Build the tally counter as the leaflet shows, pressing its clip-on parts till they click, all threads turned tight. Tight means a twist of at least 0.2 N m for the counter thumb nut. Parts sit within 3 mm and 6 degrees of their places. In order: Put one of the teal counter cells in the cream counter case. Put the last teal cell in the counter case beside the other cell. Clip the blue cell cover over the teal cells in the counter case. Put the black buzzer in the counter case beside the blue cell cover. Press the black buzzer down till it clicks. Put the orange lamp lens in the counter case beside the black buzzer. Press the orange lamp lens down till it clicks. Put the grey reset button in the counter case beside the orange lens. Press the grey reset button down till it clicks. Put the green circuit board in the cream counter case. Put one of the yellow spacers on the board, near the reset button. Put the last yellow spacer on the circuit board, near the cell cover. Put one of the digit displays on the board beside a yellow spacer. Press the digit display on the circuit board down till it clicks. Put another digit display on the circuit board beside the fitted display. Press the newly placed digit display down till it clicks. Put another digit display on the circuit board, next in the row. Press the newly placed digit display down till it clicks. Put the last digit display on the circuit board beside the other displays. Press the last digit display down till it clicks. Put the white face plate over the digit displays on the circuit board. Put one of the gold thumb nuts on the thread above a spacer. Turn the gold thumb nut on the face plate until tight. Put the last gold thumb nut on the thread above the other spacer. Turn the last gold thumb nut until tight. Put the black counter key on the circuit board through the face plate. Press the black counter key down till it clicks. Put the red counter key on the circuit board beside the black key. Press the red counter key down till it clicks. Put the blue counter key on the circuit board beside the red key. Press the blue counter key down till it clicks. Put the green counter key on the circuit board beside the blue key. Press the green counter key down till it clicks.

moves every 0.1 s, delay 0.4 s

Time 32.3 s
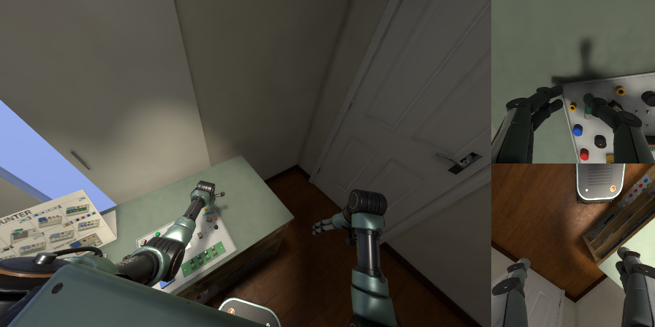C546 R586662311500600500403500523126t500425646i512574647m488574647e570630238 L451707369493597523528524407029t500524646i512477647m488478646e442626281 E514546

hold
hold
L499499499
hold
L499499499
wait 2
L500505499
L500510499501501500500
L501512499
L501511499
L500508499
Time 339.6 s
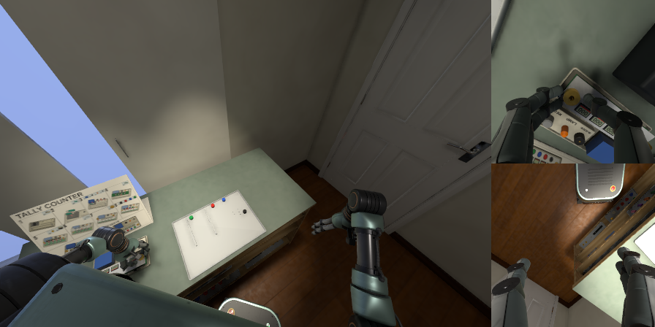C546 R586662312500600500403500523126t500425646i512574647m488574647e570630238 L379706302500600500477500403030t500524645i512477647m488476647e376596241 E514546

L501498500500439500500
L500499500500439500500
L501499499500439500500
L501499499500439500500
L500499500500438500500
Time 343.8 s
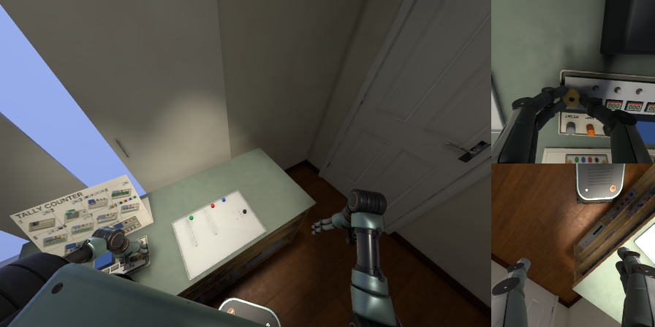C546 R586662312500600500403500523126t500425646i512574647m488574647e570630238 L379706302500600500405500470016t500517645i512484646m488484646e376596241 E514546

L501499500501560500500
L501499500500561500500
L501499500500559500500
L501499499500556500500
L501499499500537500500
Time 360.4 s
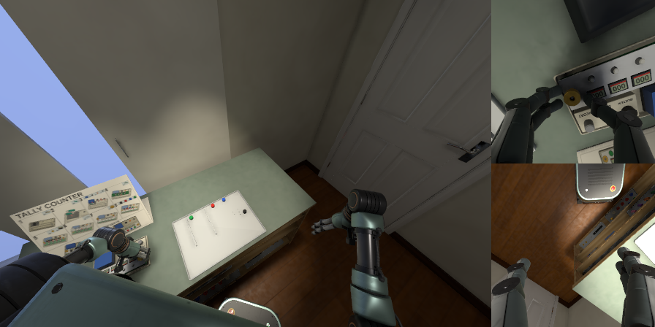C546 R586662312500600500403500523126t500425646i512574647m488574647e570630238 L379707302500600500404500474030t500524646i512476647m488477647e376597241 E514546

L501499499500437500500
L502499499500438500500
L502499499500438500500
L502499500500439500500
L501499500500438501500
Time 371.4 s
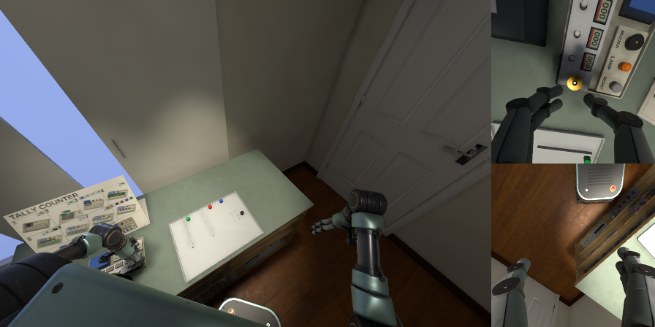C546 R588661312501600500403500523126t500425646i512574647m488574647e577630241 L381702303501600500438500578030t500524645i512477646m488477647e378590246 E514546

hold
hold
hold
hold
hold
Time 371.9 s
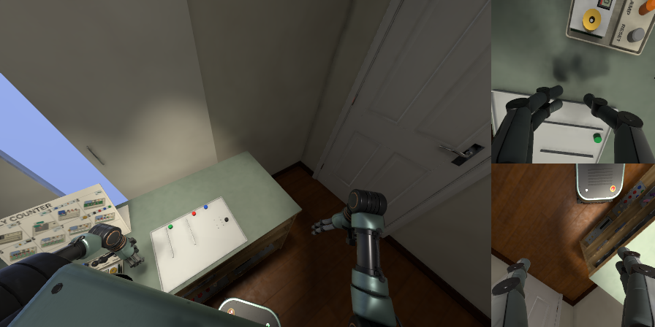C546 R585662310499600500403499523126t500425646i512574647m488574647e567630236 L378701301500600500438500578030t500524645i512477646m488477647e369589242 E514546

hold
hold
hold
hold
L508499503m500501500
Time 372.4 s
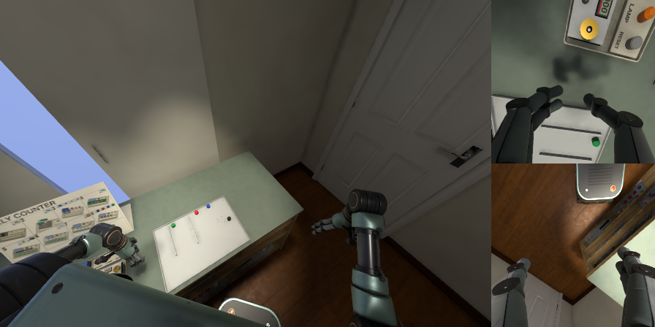C546 R586662312500600500403500523126t500425646i512574647m488574647e570630238 L379701302500600500438500578030t500524645i512477646m488477647e372590243 E514546

L519500509t500495499i500504499m500504499
L534501517t500498500i500501500m500502500
L545502522t500494499i500505499m500505499
L551502525t500501501i500499501m500499501
L554503527
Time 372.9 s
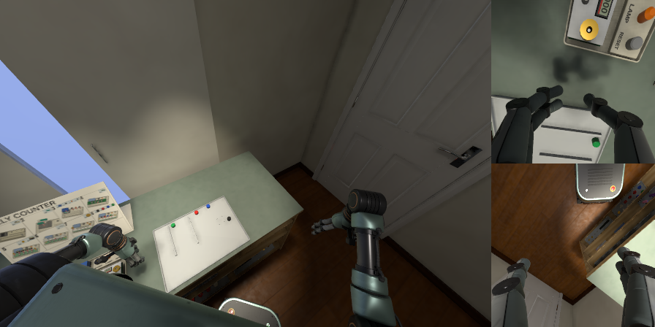C546 R586662312500600500403500523126t500425646i512574647m488574647e571630239 L381701304500600500438500578030t500524645i512477646m488477647e374593243 E514546

L556503529
L555503528i500499500m500499500
L555503528
L556503528
L555503527
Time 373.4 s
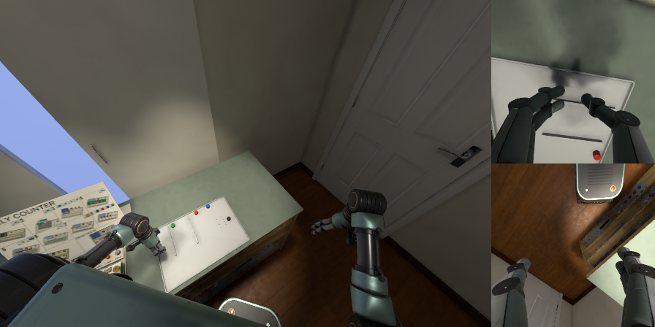C546 R586662312500600500403500523126t500425646i512574647m488574647e570630238 L405703316500600500438500578026t500522646i512479647m488479647e393615245 E514546

L555503528
L554503528
L554503527501501500500
L554503527
L553503527
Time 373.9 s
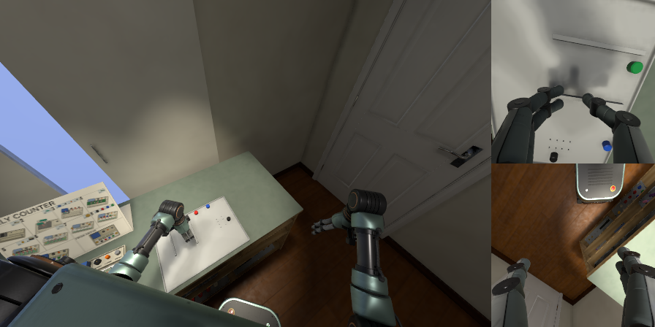C546 R586662311500600500403500523126t500425646i512574647m488574647e570630238 L433705331500600500438500578027t500522646i512478647m488478647e422629256 E514546

L549502525500500500500
L542502521
L533501517
L525501512
L516500508
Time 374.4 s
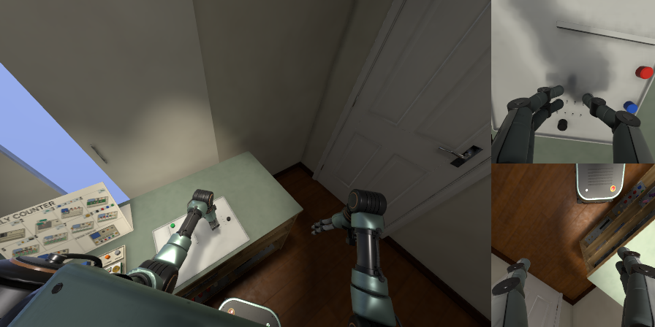C546 R586662311500600500403500523126t500425646i512574647m488574647e570630238 L460707346500600500439500579027t500522646i512478647m488478647e446629271 E514546

L510500504
hold
hold
hold
hold
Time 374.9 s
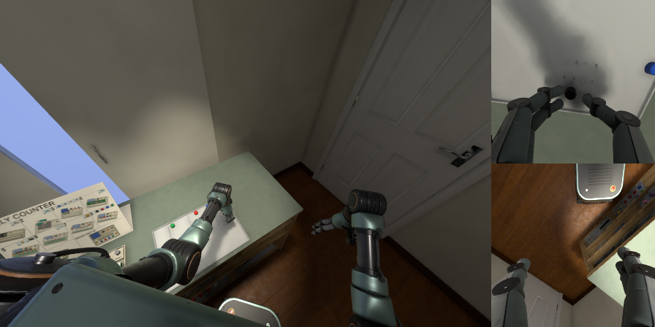C546 R586662311500600500403500523126t500425646i512574647m488574647e570630238 L474708353500600500439500579027t500522646i512478647m488478647e455625280 E514546

hold
hold
hold
L499499500
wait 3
L499503498
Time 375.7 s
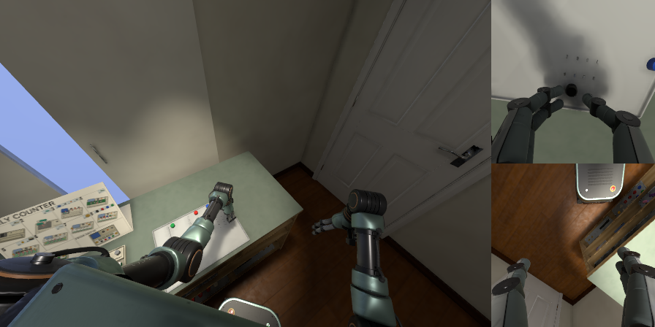C546 R586662311500600500403500523126t500425646i512574647m488574647e570630238 L475708353500600500439500579027t500522646i512478647m488478647e455625280 E514546

L499507498
L499511498
L499512500
L499510500
L500506499t500495500i500504500m500505500
L500503498i500505500m500506500
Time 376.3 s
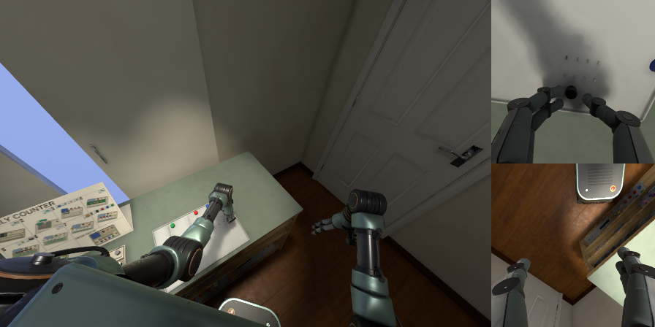C546 R586662311500600500403500523126t500425646i512574647m488574647e570630238 L475711353500600500439500579027t500522646i512478647m488478647e455624281 E514546

L500501499t500494500i500505500
Lt500494500i500505500m500506500
Lt500494500i500505500m500506500
Lt500499500i500505500m500501500
Lt500495498i500503499m500504498
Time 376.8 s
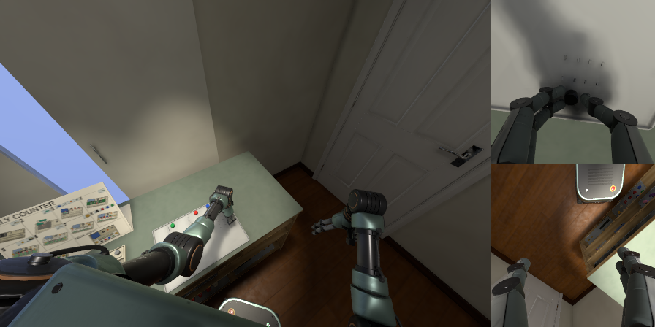C546 R586662311500600500403500523126t500425646i512574647m488574647e570630238 L475715353500600500439500579018t500518646i512482647m488483647e455623283 E514546

Lt500488495i500508497m500510496
Lt500481491i500513494m500515494
L499497498t500480490i500514493m500516493
L500492498i500514494
L500484499t500481491
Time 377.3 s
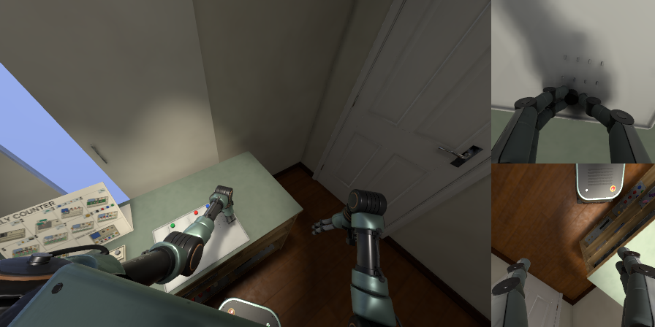C546 R586662311500600500403500523126t500425646i512574647m488574647e570630238 L475715353500600500439500579013t500515646i512485647m488485647e455623283 E514546

L500478499m500516494
L499474499
L500474499
L500479499
L500488499
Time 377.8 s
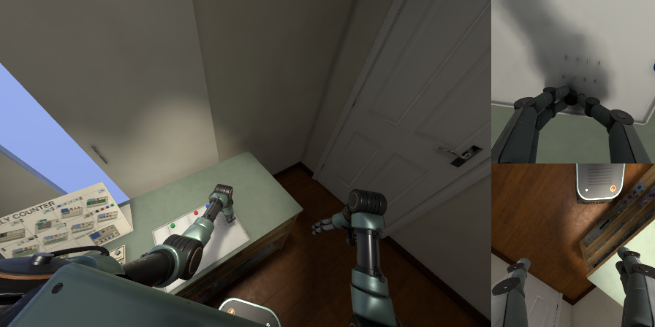C546 R586662311500600500403500523126t500425646i512574647m488574647e570630238 L475710353500600500439500579011t500514645i512486646m488485647e455625280 E514546

L500494499
hold
hold
hold
hold
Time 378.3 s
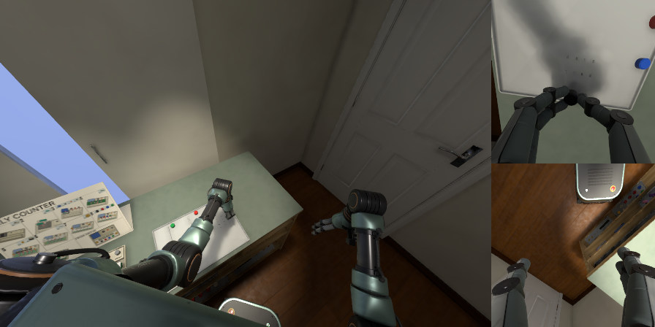C546 R586662311500600500403500523126t500425646i512574647m488574647e570630238 L475701353500600500439500579011t500514645i512486646m488485647e454626278 E514546

L491499495500497500500
L481499490500493500500
L465500481500488500500
L453499474500484500500
L444499470500481500500
L441499469500480499500
L440500468500480499500
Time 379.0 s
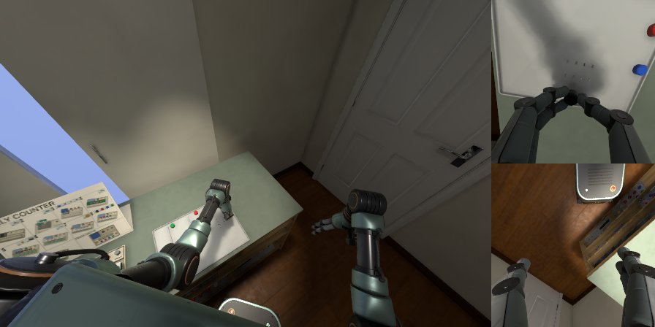C546 R586662311500600500403500523126t500425646i512574647m488574647e569630238 L471701351500600500435500576011t500514645i512486646m488485647e452627275 E514546

L441499468499481499500
L442499468499481500500
L442499468500481500500
L440500467500480500500
L441499468500480499500
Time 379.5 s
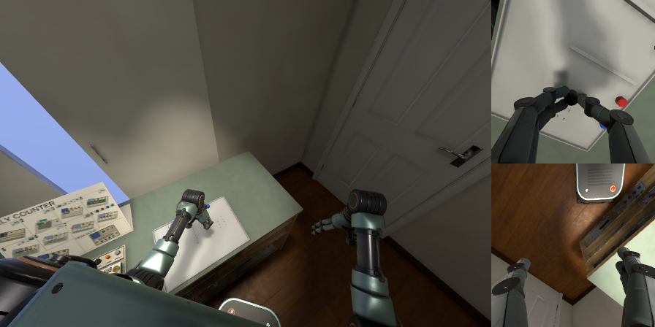C546 R586662311500600500403500523126t500425646i512574647m488574647e570630238 L441701335501600500412501548011t500514645i512486646m488485647e422630257 E514546

L441499468500480499500
L441499468500481499500
L441499468500481500500
L443499469500481500500
L442499468500480500500
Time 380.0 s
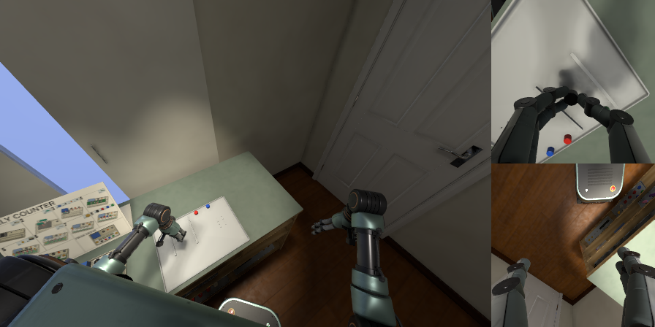C546 R586662311500600500403500523126t500425646i512574647m488574647e570630238 L411701319502600500401502516011t500514645i512486646m488485647e391614245 E514546

L442498468500481499500
L443498468500481499500t500482492m500517493
L441499467500480500500
L442499468500480500500
L443499468501481500500
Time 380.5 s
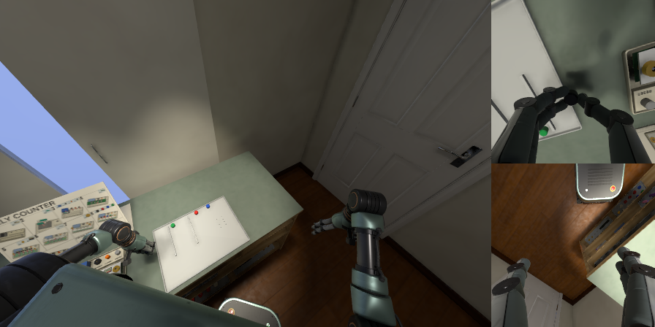C546 R586662312500600500403500523126t500425646i512574647m488574647e570630238 L381701303502600501402502481011t500514645i512486646m488485647e371588244 E514546

L442498468501481500500
L444498468501481500500
L450499471500481500500
L456499474500480500500
L465501480500483500500
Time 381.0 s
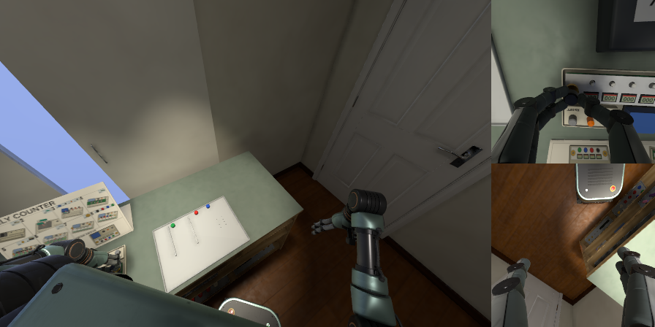C546 R586662312500600500403500523126t500425646i512574647m488574647e570630238 L351701287502600502414503448011t500514645i512486646m488485647e367576245 E514546

L474503485501486500500
L485505491501491500500
L493505495500495500500
hold
L501500498500499501500
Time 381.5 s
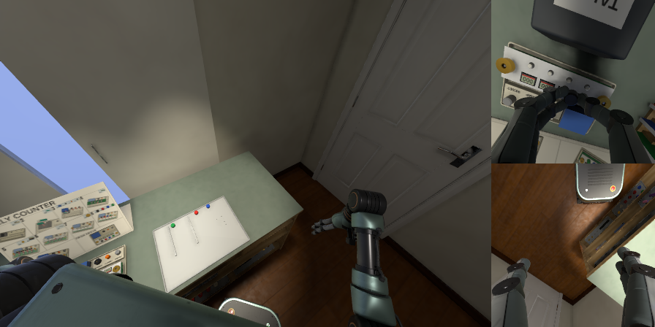C546 R586662312500600500403500523126t500425646i512574647m488574647e571630239 L327701275502600503435504424011t500514645i512486646m488485647e370584242 E514546

hold
hold
hold
hold
hold
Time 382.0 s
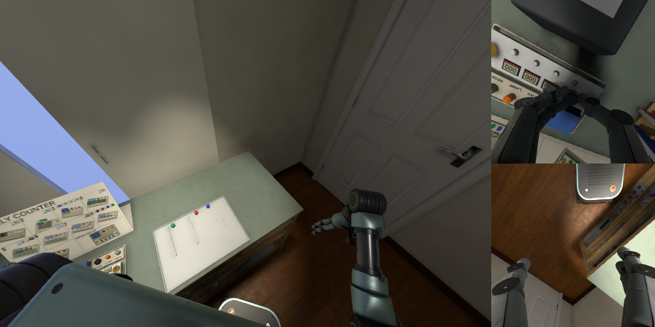C546 R586662312500600500403500523126t500425646i512574647m488574647e571630238 L325703273502600504441504420011t500514645i512486646m488485647e371588242 E514546

hold
L502498499
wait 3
L504500495500497499500
L507500491500494499500
L507500491500494500500
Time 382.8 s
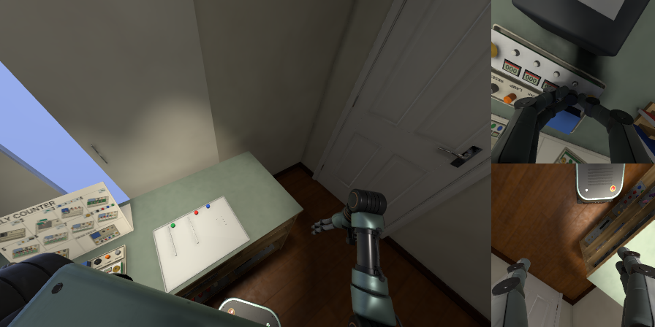C546 R586662312500600500403500523126t500425646i512574647m488574647e571630239 L325703273502600504441504420011t500514645i512486646m488485647e371587242 E514546

L504499494500496500500
L502499496
hold
hold
L501498500500499500500
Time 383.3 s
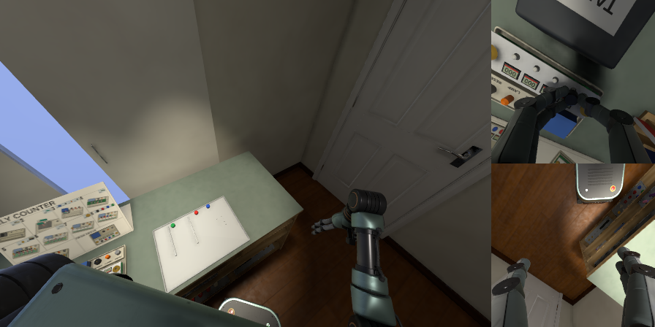C546 R586662312500600500403500523126t500425646i512574647m488574647e571630239 L327704270502600504446505416011t500514645i512486646m488485647e370585240 E514546

hold
hold
L501499499
hold
hold
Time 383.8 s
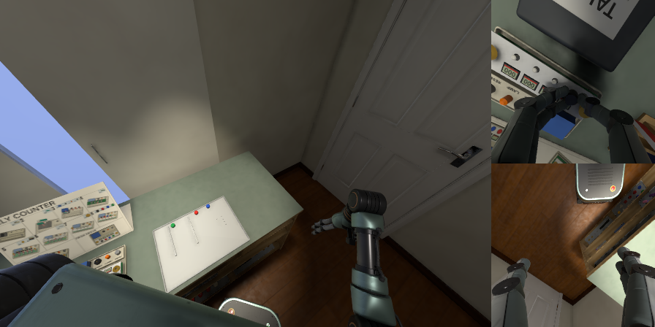C546 R586662312500600500403500523126t500425646i512574647m488574647e571630239 L327704270502600504448505415011t500514645i512486646m488485647e370585240 E514546

L500500499
L500501499
L501502499
L501504498
L501505499
L501505499501500501500
L501504499
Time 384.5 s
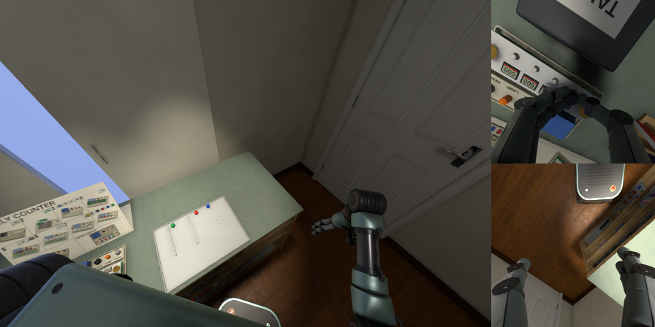C546 R586662312500600500403500523126t500425646i512574647m488574647e571630239 L327704270502600504448505415011t500514645i512486646m488485647e371586240 E514546

L501504499
hold
hold
hold
hold
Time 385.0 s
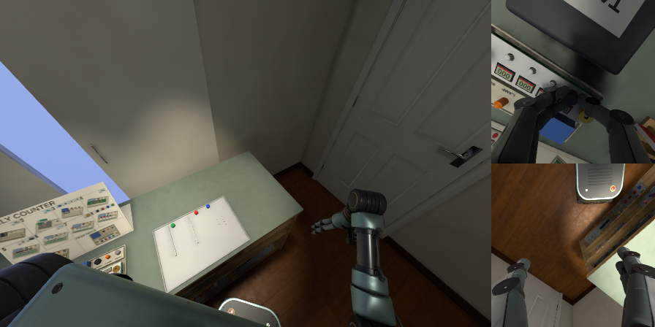C546 R586662312500600500403500523126t500425646i512574647m488574647e570630239 L327707270501600505448505415011t500514645i512486646m488485647e373590240 E514546

hold
L501503499t500474486i500520491m500524488
L501505499t500470483i500523489m500527486
L501507499
L501508500i500524489m500527486
L501510500500500499500t500470482m500526488
L501512500
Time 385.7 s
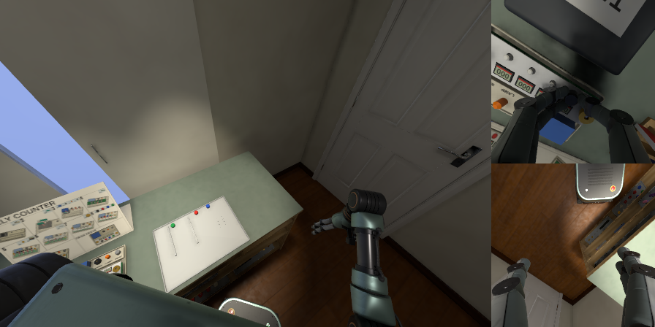C546 R586662312500600500403500523126t500425646i512574647m488574647e570630239 L326707270501600505448505415010t500513645i512487646m488486646e373591241 E514546

hold
hold
L501508500
L501503500t500477488i500519492m500520492
L501501500t500492497i500507498m500507498
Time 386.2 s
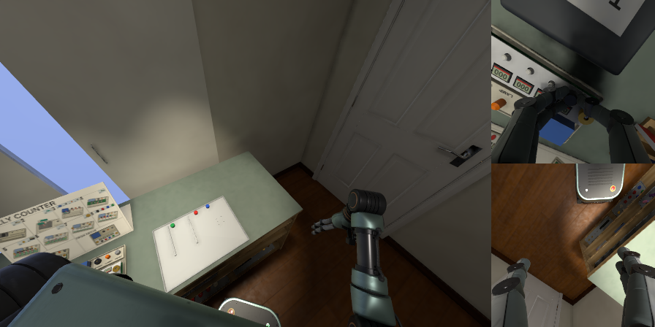C546 R585662312499600500403499523126t500425646i512574647m488574647e569630239 L325708270501600504447504415009t500513644i512486646m488485646e372593243 E514546

L502499500t500501500i500499500m500499500
Lt500502500i500498500m500498500
Lt500502500i500497500m500497500
Lt500503500i500496500m500496500
L501499499m500496500
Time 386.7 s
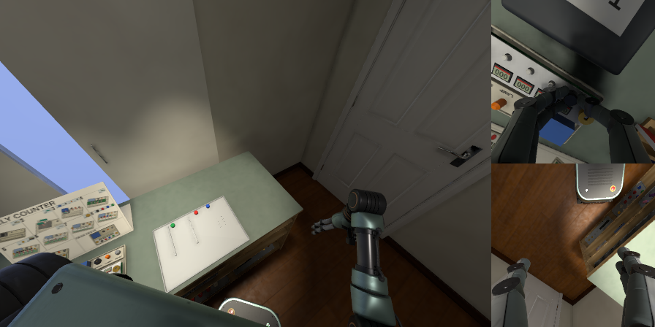C546 R586662312500600500403500523126t500425646i512574647m488574647e570630239 L327707270502600504447505415011t500514644i512486646m488485646e373591241 E514546

L501498499t500503500m500496500
L500496499m500498500
L500492499
L501489500t500501500i500499500
L503489503t500502500
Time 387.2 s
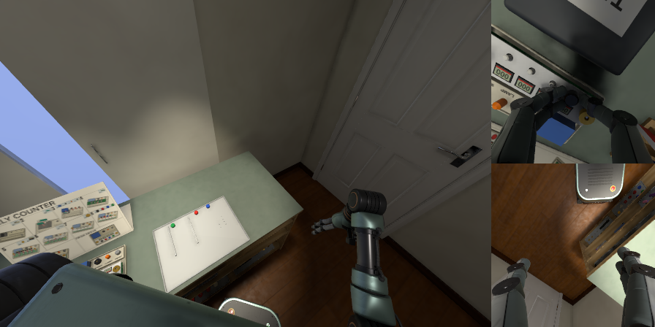C546 R586662312500600500403500523126t500425646i512574647m488574647e570630239 L327707270502600504448505415019t500517644i512481646m488481646e373590240 E514546

L505490506499500500500t500502501i500499500
L508493510t500502501
L509496512498500501500
L507500509i500499500
L504502505
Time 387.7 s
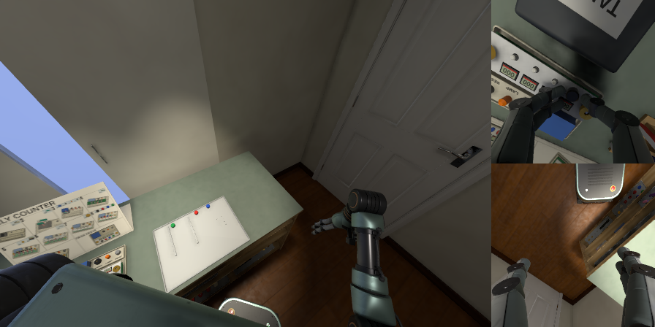C546 R586662312500600500403500523126t500425646i512574647m488574647e571630239 L328704271502600504448505415023t500520644i512480646m488479646e370584240 E514546

L502505500
L501507499
L501509498
L501512499t500502501
L501515499t500503502
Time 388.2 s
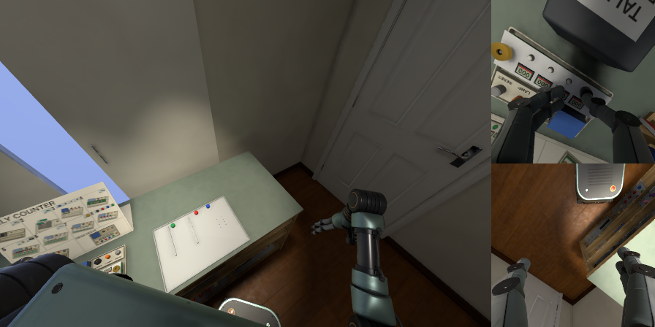C546 R586662312500600500403500523126t500425646i512574647m488574647e570630238 L330703275501600502448502415025t500522645i512479646m488479646e370584241 E514546

L502516500
L502516501t500506504
Lt500508505
hold
Lt500510506
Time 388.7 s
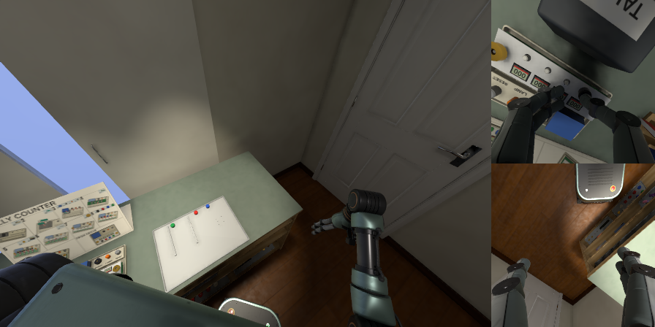C546 R585662312499600500403499523126t500425646i512574647m488574647e568630239 L328704276499600501447500415022t500518643i512479646m488479646e370588243 E514546

Lt500511506
L502511502t500512507
L502507502t500512507
L502503501t500512506
L501500500t500511505
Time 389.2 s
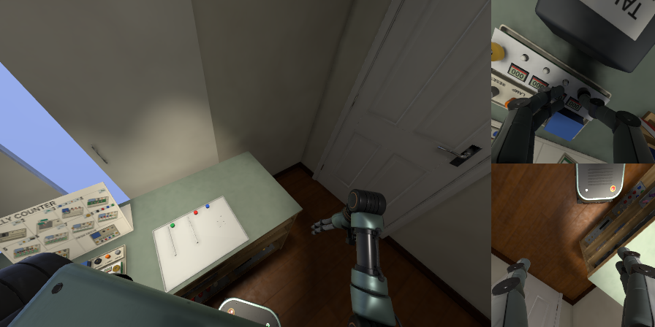C546 R585662312499600500403499523126t500425646i512574647m488574647e568630240 L327704276499600499447499415021t500518642i512479646m488479646e369589244 E514546

L501499498
L501497498t500510502i500499500m500499500
L505496501501502499500t500508501
L512495508501504500500
L525495520501506500500t500494497
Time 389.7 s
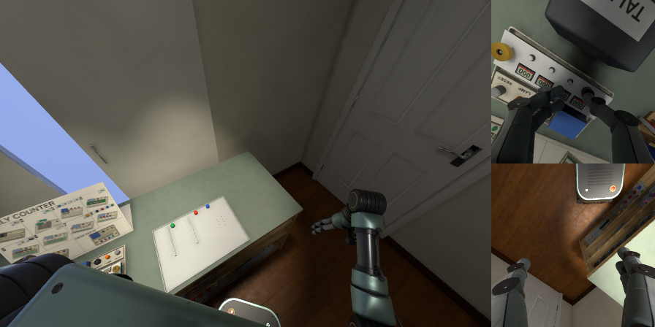C546 R586662312500600500403500523126t500425646i512574647m488574647e570630238 L330703276500600501448501415028t500524648i512479646m488479646e369584242 E514546

L538497531500507500500t500492496
L545498538500508500500t500493497
L547499540500509500500
L547499540500509500500
L547499539500509500500t500499500
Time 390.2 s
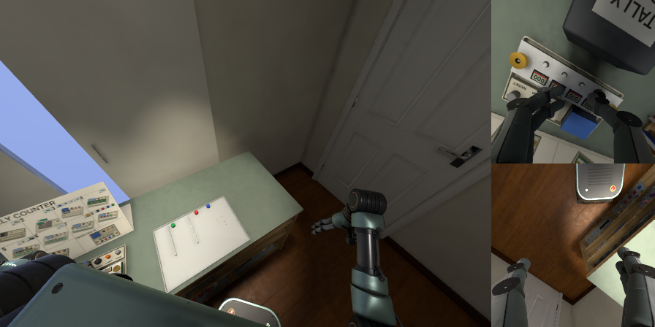C546 R586661312500600500403500523126t500425646i512574647m488574647e571630239 L337702282501600502442502418033t500528648i512478646m488479646e368580243 E514546

L547499539500509500500
L547499539500509500500
L547499539500509500500
L547499539500509500500
L548499541500509500500
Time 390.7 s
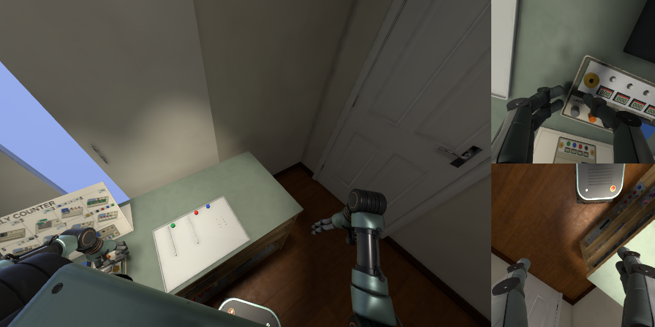C546 R586662312500600500403500523126t500425646i512574647m488574647e570630238 L363701304501600501429501429027t500523646i512478646m488479646e371588247 E514546

L548499540500509500500
L547499539500508501500
L547499540501508501500
L547499540501509500500
L548499540500509500500
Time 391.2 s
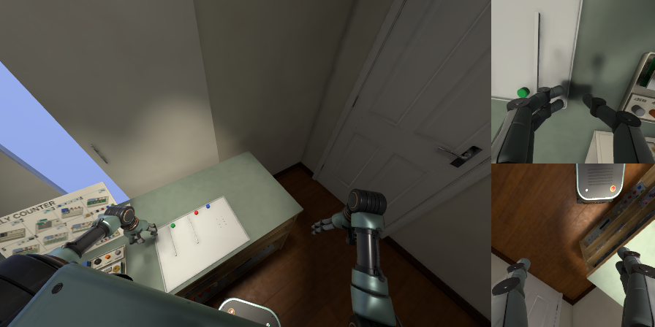C546 R586662312500600500403500523126t500425646i512574647m488574647e570630238 L387701325501600500419501442027t500523646i512478646m488479646e385608253 E514546

L547499539500509500500
L546500538500509501500
L541503534500509501500
L535506529500508500500
L526510521501507500500
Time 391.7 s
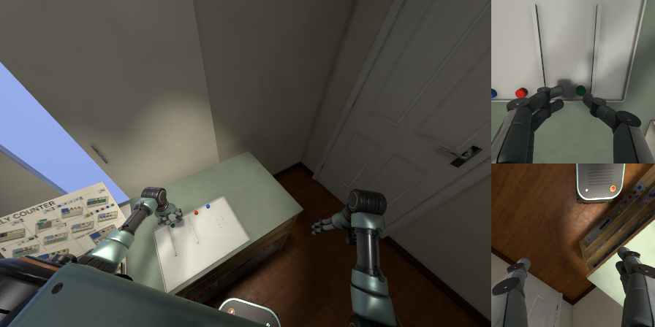C546 R586662311500600500403500523126t500425646i512574647m488574647e570630238 L411701346501600500411501455027t500523646i512478646m488479646e408621269 E514546

L518513514501506500500
L509512506500504500500
L503508502500502500500
hold
hold
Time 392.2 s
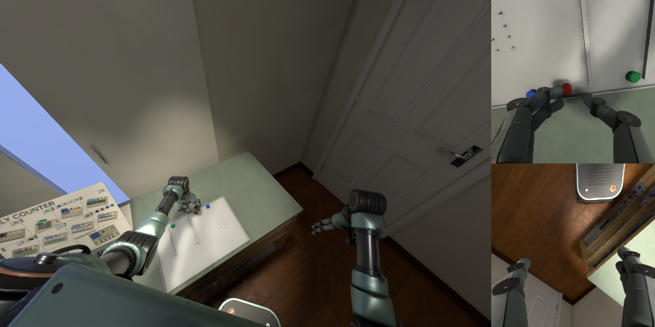C546 R586662311500600500403500523126t500425646i512574647m488574647e570630238 L427706360500600500405500468027t500523646i512478646m488479646e426622284 E514546

hold
hold
L500499499
hold
hold
hold
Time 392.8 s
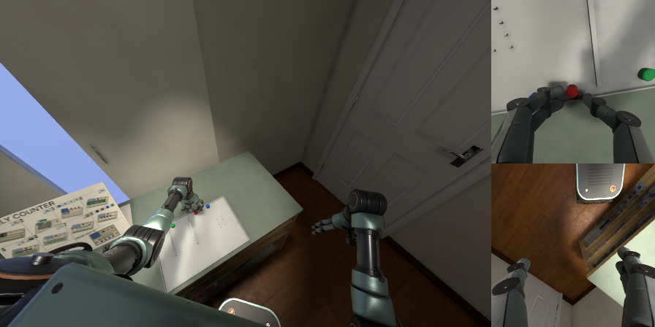C546 R586662311500600500403500523126t500425646i512574647m488574647e570630238 L428708361500600500405500469027t500523646i512478646m488479646e427621286 E514546

L500503499
L499507499
L499511498500501500500
L500513498
L500511499
L500507500
hold
L501500498
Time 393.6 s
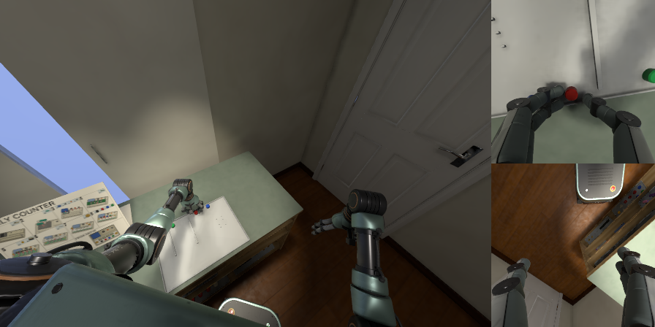C546 R586662311500600500403500523126t500425646i512574647m488574647e570630238 L428713361500600500405500470027t500523646i512478646m488479646e429620289 E514546

hold
Lt500496500i500504500m500503500
Lt500495500m500504500
L500500499t500495500i500504500
Lt500495500i500504500m500504500
